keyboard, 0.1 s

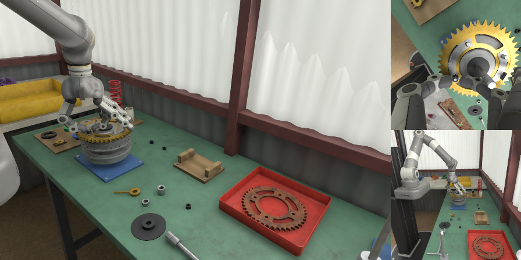R -313 363 714, 0 100 0, 95 0 33, 13, tips 0 -19 158, 30 124 157, 0 17 160, -30 124 157. Base. Camera 1243, 2 44 90, 100 -5 0

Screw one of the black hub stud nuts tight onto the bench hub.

> x10
